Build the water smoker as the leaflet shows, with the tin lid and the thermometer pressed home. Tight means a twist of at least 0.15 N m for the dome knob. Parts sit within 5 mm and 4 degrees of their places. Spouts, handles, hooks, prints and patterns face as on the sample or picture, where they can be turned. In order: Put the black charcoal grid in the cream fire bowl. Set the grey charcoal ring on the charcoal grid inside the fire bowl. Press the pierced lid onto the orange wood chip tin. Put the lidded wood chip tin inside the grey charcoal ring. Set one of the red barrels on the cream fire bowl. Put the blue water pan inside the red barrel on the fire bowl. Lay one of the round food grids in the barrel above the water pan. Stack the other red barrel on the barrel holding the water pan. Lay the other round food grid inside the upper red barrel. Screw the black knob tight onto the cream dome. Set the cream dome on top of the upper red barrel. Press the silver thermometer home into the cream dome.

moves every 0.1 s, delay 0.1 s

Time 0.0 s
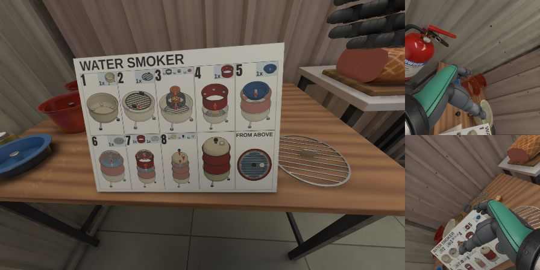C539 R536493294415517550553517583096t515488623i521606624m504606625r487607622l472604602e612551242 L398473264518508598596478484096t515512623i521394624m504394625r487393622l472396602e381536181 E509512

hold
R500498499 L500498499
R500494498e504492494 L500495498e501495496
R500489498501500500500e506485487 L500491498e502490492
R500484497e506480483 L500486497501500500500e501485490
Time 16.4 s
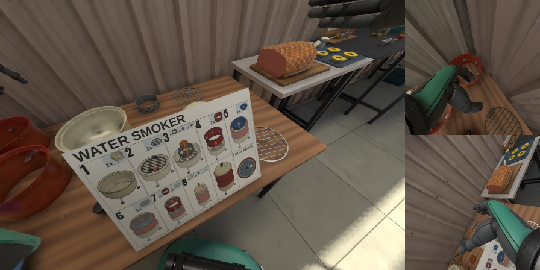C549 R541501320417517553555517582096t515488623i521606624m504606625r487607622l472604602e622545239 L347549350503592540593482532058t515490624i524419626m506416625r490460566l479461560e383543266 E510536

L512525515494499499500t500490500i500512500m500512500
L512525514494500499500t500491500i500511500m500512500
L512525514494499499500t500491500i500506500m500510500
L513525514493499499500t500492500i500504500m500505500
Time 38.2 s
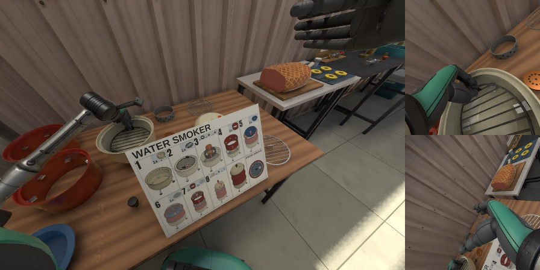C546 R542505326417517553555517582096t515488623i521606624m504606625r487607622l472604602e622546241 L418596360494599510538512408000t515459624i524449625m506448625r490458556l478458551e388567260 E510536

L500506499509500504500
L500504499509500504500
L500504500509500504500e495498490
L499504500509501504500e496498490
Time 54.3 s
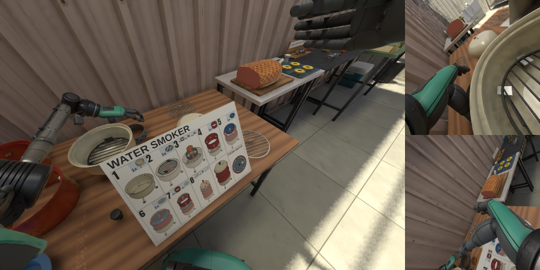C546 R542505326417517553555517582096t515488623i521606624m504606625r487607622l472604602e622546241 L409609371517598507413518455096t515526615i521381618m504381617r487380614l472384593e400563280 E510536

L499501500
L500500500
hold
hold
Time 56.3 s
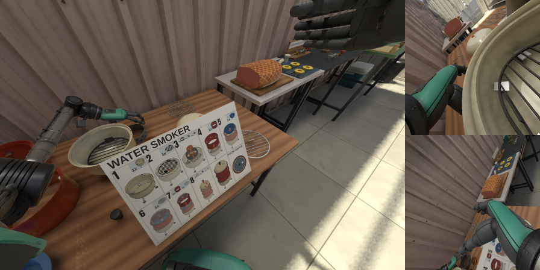C546 R542505326417517553555517582096t515488623i521606624m504606625r487607622l472604602e622546241 L408613371516598507412517455096t515526615i521381618m504381617r487380614l472384593e401563281 E510536

L500516501
L499512500
L500508499
L500504500
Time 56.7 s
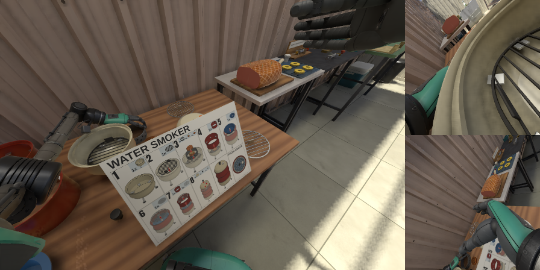C546 R542505326417517553555517582096t515488623i521606624m504606625r487607622l472604602e622546241 L408619371516598507412517455096t515526615i521381618m504381617r487380614l472384593e403564283 E510536

Li500496497
Li500496496
Lt500497501i500507503m500503502r500503502l500503503
Lt500491505i500513506m500508505r500509506l500508507
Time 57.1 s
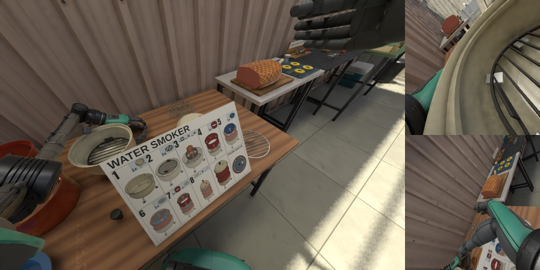C546 R542505326417517553555517582096t515488623i521606624m504606625r487607622l472604602e622546241 L408620371516598507412517456096t515526615i521380618m504381617r487380614l472384593e404564283 E510536

Lt500488507m500512507r500512507l500511508
Lt500496503m500512506r500513506l500510507
Lt501501498i500507503m500512503r500513503
Lt501488504i500516506m500505502r500510501l500506504
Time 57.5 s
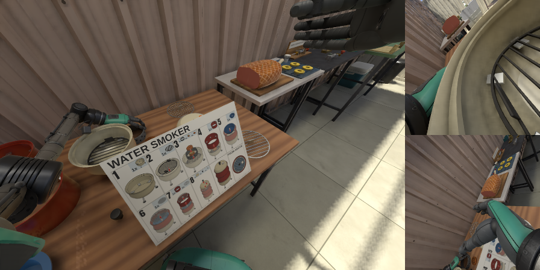C546 R542505326417517553555517582096t515488623i521606624m504606625r487607622l472604602e622546241 L408619372516598508412518456096t515526617i521387621m504390624r487394621l472395602e404564283 E510536

Lt499485505m501502501r500504500l501506503
Lt498485506r500501500
Lt497489504i499513504m501503501r501502501
Li499515505m500505501r501504501
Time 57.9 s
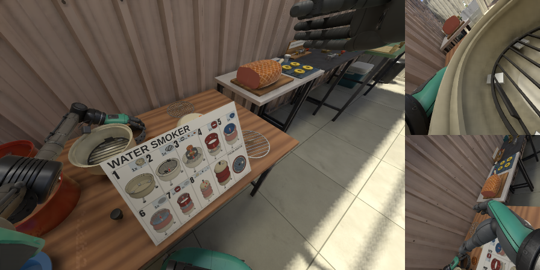C546 R542505326417517553555517582096t515488623i521606624m504606625r487607622l472604602e622546241 L408619372516598508412518456096t516519619i522389622m504391625r487396621l473404607e404564283 E510536

Li499517505l499497499
Lt497491502i499518505m500506501r501504501
hold
Lt496489503i499519506m500507501r501505501
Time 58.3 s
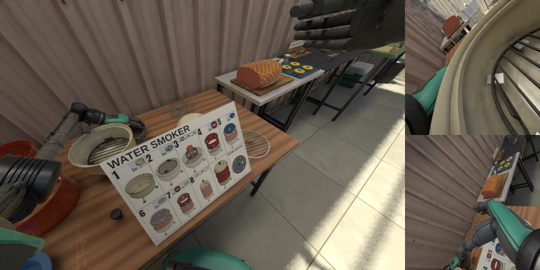C546 R542505326417517553555517582096t515488623i521606624m504606625r487607622l472604602e622546241 L408619372516598507412518456096t516518620i522389622m504391625r487396621l472402606e404564283 E510536

Lt496488503
Lt496486503i499520505
hold
Lt496485504i498521506m501507501
Lt496484504m501508501r501506501
L500501500t496483504i498522506
L500498500t496481504
L500492502t496480504i499523506m500509501
L500486505t496479504r502507502
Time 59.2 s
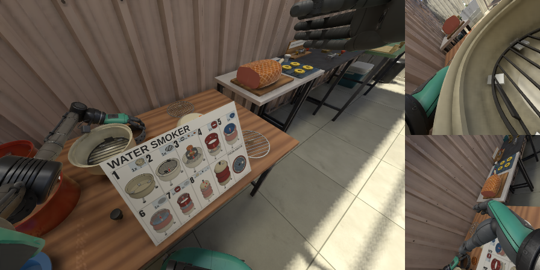C546 R542505326417517553555517582096t515488623i521606624m504606625r487607622l472604602e622546241 L408618371516598507412517455096t515518620i522390622m504391625r487396621l472402606e403563283 E510536

L501479509t496478504i498524506m501510501
L502476512
L502477513t498477504i498524505
L501481512
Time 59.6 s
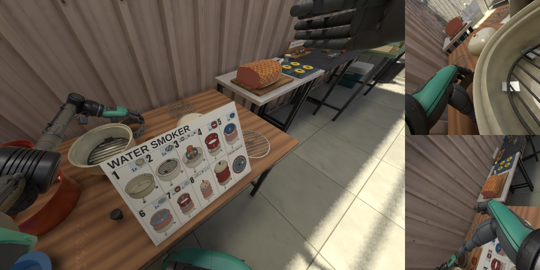C546 R542505326417517553555517582096t515488623i521606624m504606625r487607622l472604602e622546241 L409610376516599507412517456096t514518620i522390623m504391625r487396622l472402606e405559286 E510536

L500488506
hold
hold
L500499500
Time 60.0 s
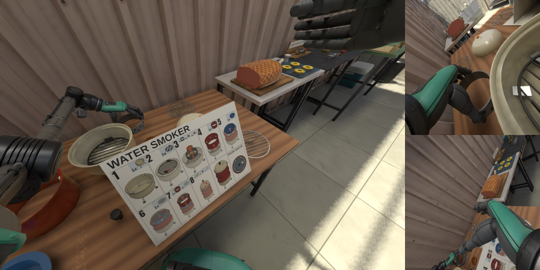C546 R542505326417517553555517582096t515488623i521606624m504606625r487607622l472604602e622546241 L409606378515599507412517456096t514518620i523391623m504391625r488396622l472402606e407555290 E510536

L500501500500499500500
L500509501500494500500t499477505i497523505
L499519500500490500500
L499523500500488500500
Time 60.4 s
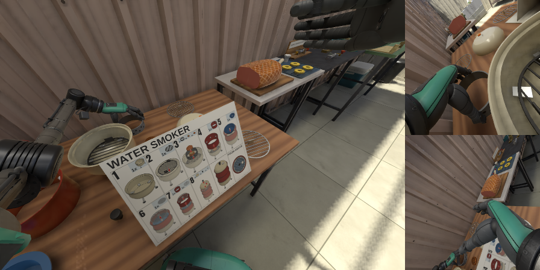C546 R542505326417517553555517582096t515488623i521606624m504606625r487607622l472604602e622546241 L409609378515599508415517450096t514518620i522391623m504391625r488396622l472402606e406557289 E510536

L499522500500488500500
L500517499500490500500e492513486
L500511499500494500500t500482505i497517505m500507501r501505501
L500505500501497500500t500494502i499505502m500502500r500502500
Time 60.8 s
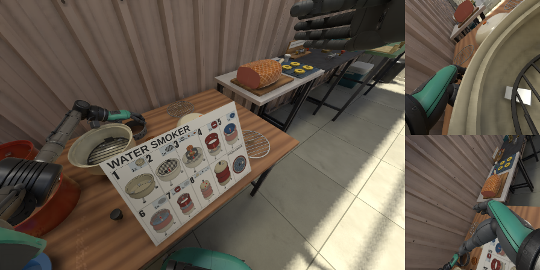C546 R542505326417517553555517582096t515488623i521606624m504606625r487607622l472604602e622546241 L408618378514599510424517438096t514519620i522391623m504391625r487396622l472402606e403565282 E510536

Lt499500500i500499500m500499500r500499500
L500502500t498501499m500499499r501499500l500499499
Lt498503498i501500500m500499499r501498500l500498499
hold
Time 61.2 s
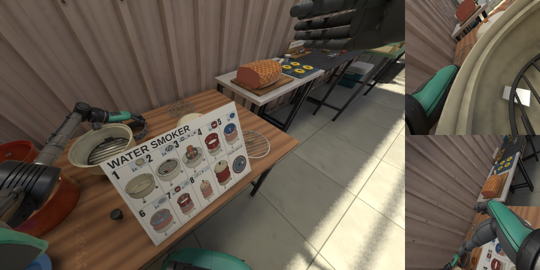C546 R542505326417517553555517582096t515488623i521606624m504606625r487607622l472604602e622546241 L408619378514598511425518436096t514520619i522388622m504389624r487394622l472403606e403565281 E510536

hold
Li500500499
hold
L500501500i499499499
L500503500t500499500
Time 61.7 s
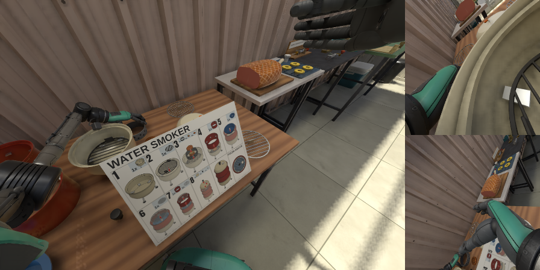C546 R542505326417517553555517582096t515488623i521606624m504606625r487607622l472604602e622546241 L408619378514598511425518437096t514522618i523389622m504389623r488393622l472400605e403565281 E510536

L500504500i499498498
L500504500i500498498
L500504500i500498497
Li501496497
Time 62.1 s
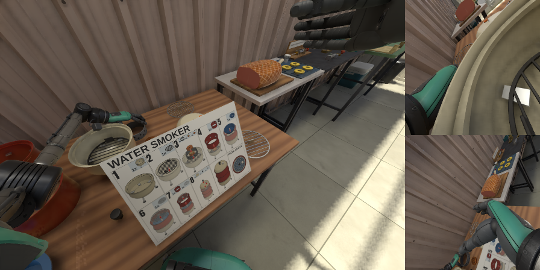C546 R542505326417517553555517582096t515488623i521606624m504606625r487607622l472604602e622546241 L408619379514598511425518437096t514521618i522388622m504389623r488393622l472400605e403566281 E510536

Li501497497
hold
Lt501500500i499506504m500508502
Li499511506m500513502
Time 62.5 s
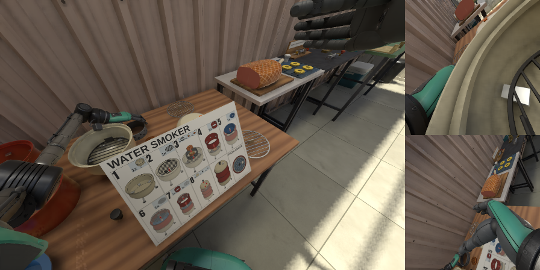C546 R542505326417517553555517582096t515488623i521606624m504606625r487607622l472604602e622546241 L408620378513599511425517437096t514521618i523384619m504388623r488393621l472400605e403566281 E510536

Lt501500500i499514506m500501500
Lt500494502i499505501m501500500r500501500l500497498
Lt498484505i499508502m501503500r500502501
Lt499475506i499512503m501508501r500503501
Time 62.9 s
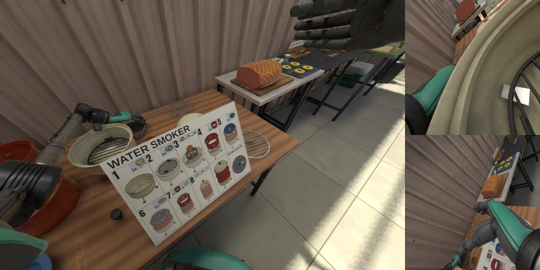C546 R542505326417517553555517582096t515488623i521606624m504606625r487607622l472604602e622546241 L408620379514598511425518437096t515520618i522388621m504391624r488393622l472400605e403566281 E510536

Lt499477506i499516505m500510502r500504501
Lt499480504i499518506m500513502r500506501
Lt498481503i499519506
Lt497481503
hold
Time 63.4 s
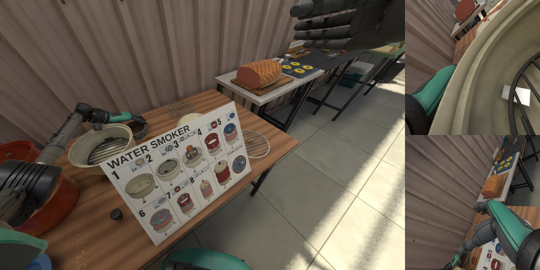C546 R542505326417517553555517582096t515488623i521606624m504606625r487607622l472604602e622546241 L408620379513599511425517437096t516515621i522386620m503389623r487393621l473400605e403565281 E510536

L500499500
L500497500t495482503i499520506m501514502r501505501
L500492499
L500484499
L500476500
L500470499
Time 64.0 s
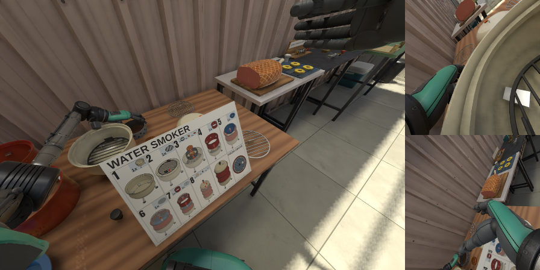C546 R542505326417517553555517582096t515488623i521606624m504606625r487607622l472604602e622546241 L408617378513599511425517436096t514515621i522386620m503389624r487392621l473400605e402565280 E510536

L500469499t496483503r502505502
L501472499
L500480500
L500491500r501508502
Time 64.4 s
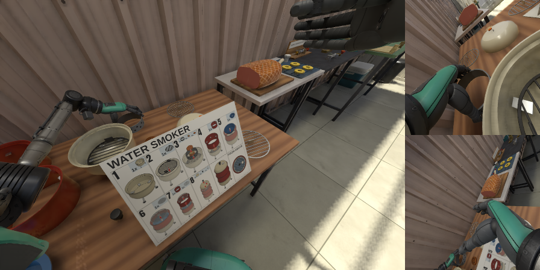C546 R542505326417517553555517582096t515488623i521606624m504606625r487607622l472604602e622546241 L408605378513598511425517436096t514515621i522386620m504389624r488392621l473400605e399563279 E510536

L500497500
hold
hold
L500490499499499500500t496484503
L500479499499498500500
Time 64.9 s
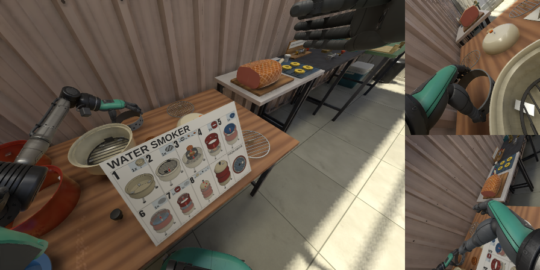C546 R542505326417517553555517582096t515488623i521606624m504606625r487607622l472604602e622546241 L408603378513598511425517436096t514515621i522386620m504389624r488392621l473400605e398562279 E510536

L500467499500496500500
L501460498500495500500
L501455497500494500500
L501453495500493500500
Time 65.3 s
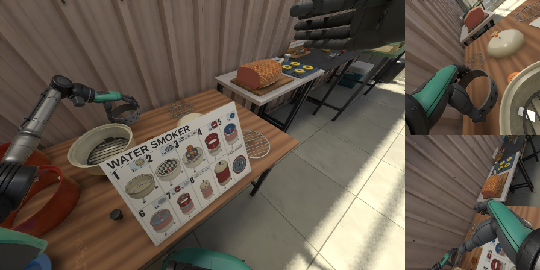C546 R542505326417517553555517582096t515488623i521606624m504606625r487607622l472604602e622546241 L408590378513599511428517432096t514516621i522387620m504389624r488393621l473400605e396559278 E510536

L499456485500492500500t497485503m501515503e481487485
L498462474499491499500
L498475466499491499500
L499486461500492499500e475493458
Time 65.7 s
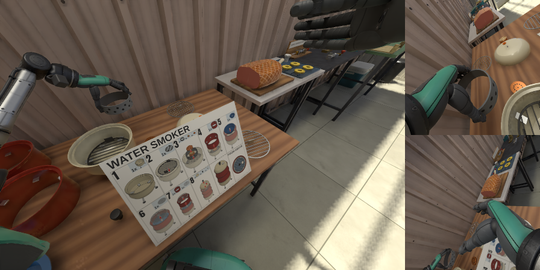C546 R542505326417517553555517582096t515488623i521606624m504606625r487607622l472604602e622546241 L407572372511599512438517424096t514516620i522387621m504389624r488393622l473400604e388554271 E510536

L501495460500494500500e484506460
L501501461499495500500e494520466
L499507460499495499500
L496508457499494499500
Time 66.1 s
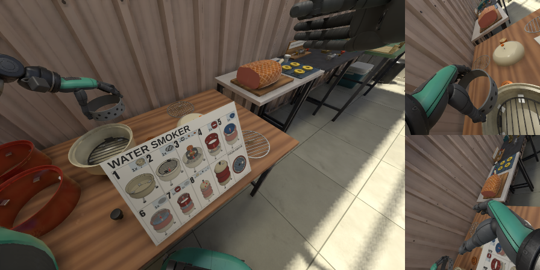C546 R542505326417517553555517582096t515488623i521606624m504606625r487607622l472604602e622546241 L407569356510598514446518417096t514516620i523387621m504389624r488393622l473400604e381557254 E510536

L494510455499493500500
L495512457499493500500
L496514465499494500500
L497516480499495500500
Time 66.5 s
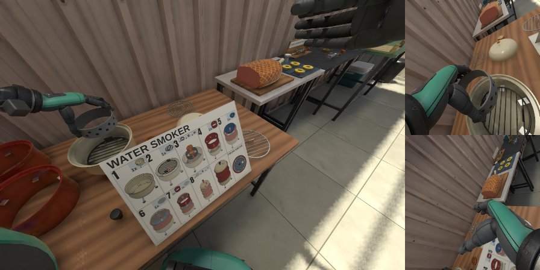C546 R542505326417517553555517582096t515488623i521606624m504606625r487607622l472604602e622546241 L405572337510598515455518412096t514516620i523387621m504389624r488393622l473399604e385571239 E510536

L498516493499497499500t498486503i498520506r501508502
L498511499
L499505499
hold
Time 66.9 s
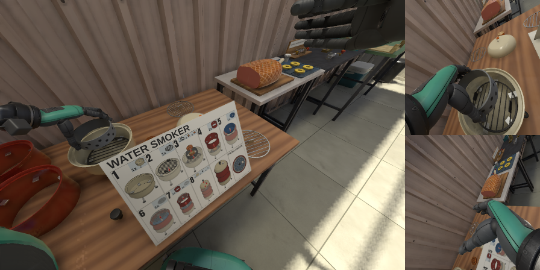C546 R542505326417517553555517582096t515488623i521606624m504606625r487607622l472604602e622546241 L404578332510598515460518410096t515516620i522387621m504389624r488393622l473399604e389577232 E510536

hold
L500499500
hold
L500502500
L500509499
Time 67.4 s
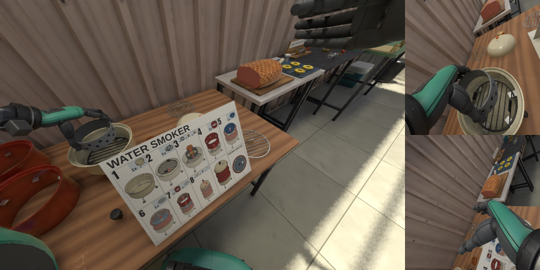C546 R542505326417517553555517582096t515488623i521606624m504606625r487607622l472604602e622546241 L404579332510598515460518410096t515516620i522387621m504389624r488393622l472399604e389577232 E510536

L500517499
L500523499
L500525499
L500520499
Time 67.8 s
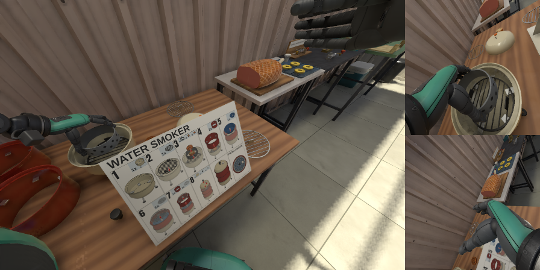C546 R542505326417517553555517582096t515488623i521606624m504606625r487607622l472604602e622546241 L404587331510598515460517410096t515516620i522387621m504390624r488393622l472399604e391579230 E510536

L500513499
L500507499
hold
L500500500
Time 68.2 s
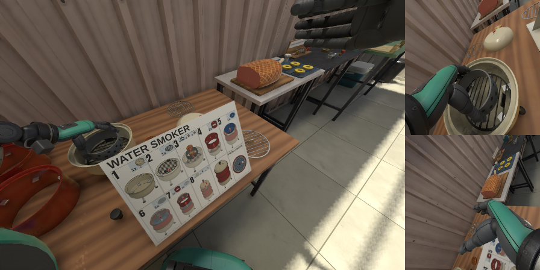C546 R542505326417517553555517582096t515488623i521606624m504606625r487607622l472604602e622546241 L404593331510598515460517410096t515516620i522387621m504390624r488393622l472399604e393581227 E510536

Lr502509502
hold
hold
L500505499e500498496
L500511500
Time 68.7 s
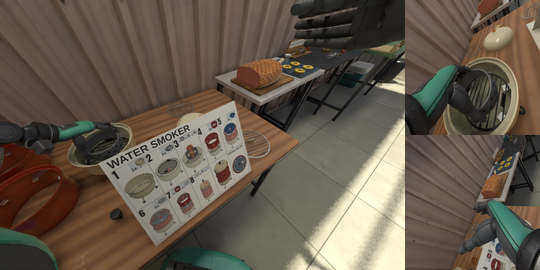C546 R542505326417517553555517582096t515488623i521606624m504606625r487607622l472604602e622546241 L404593331510598515460517410096t515516620i522387621m504390624r488393622l472398604e393581227 E510536

L500512500
L500511500
L500508500
L500506500
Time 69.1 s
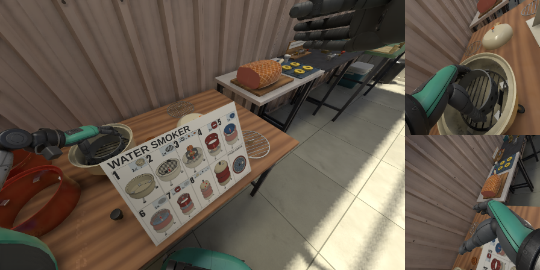C546 R542505326417517553555517582096t515488623i521606624m504606625r487607622l472604602e622546241 L404599331510598515460517410096t515516620i522387621m504390624r488393622l472398604e394582226 E510536

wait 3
L500501500t497489503i499515505m500511502r501506502l500499500
Lt499496501i499505502m500504501r500502501
Lt500501500i500499500m500499500r500499500
Lt500501499i500499499m500499499r500499499
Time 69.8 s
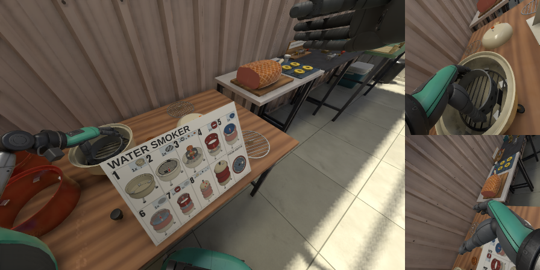C546 R542505326417517553555517582096t515488623i521606624m504606625r487607622l472604602e622546241 L404600331510598515460518410096t515517620i522386620m503388624r487392622l472398603e394583226 E510536

Lt500502498i500500499m500499498r500499499l500499499
Lt500502498i500500499m500499498r501499499l500498499
Lt500504498i500496496m500494496r500493496l500494496
Lt499506497i499495495m500494496r500492495l500491494
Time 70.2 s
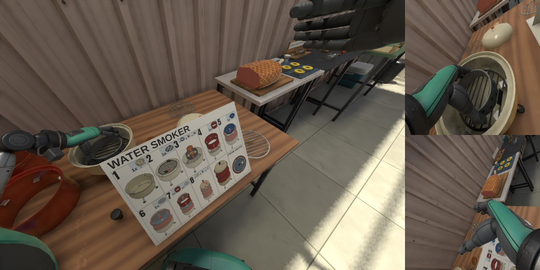C546 R542505326417517553555517582096t515488623i521606624m504606625r487607622l472604602e622546241 L404600331510598515460518410096t515520618i522385620m503386622r488390620l472396602e394583226 E510536

Lt500506497i499496495m500497497l500491493
Lt498502498i499500499
Lt500499500r500499499
Lt500498501i500502502
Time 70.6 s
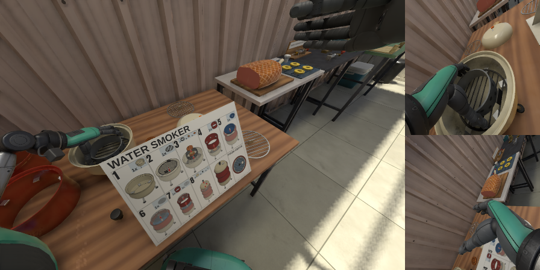C546 R542505326417517553555517582096t515488623i521606624m504606625r487607622l472604602e622546241 L404600331510598515460517410096t514525615i521381616m503382619r487383616l473388597e395583226 E510536

Lt503498501
Lt501499501i500501501
hold
L500499499t499502499i500498499m501498499r500497498l499496497
L500494499500502501500t499503498i500498498
